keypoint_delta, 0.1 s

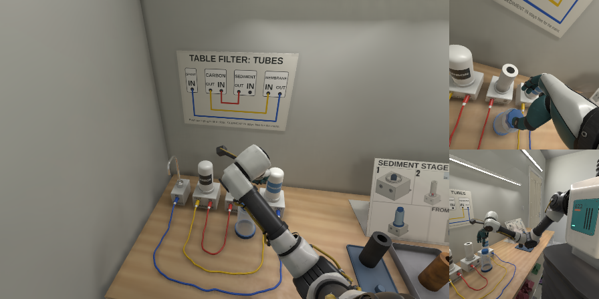R 82 514 550, -14 99 8, 47 0 88, 66, tips 15 6 124, 24 87 125, 6 88 126, -10 41 66, -22 39 59. Base. Head -36 33. Camera 725, 0 55 84, 100 0 0

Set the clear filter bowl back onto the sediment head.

R489505488534503484512504484t500499500i500501500m500500500r500500500l500500500 B500500500
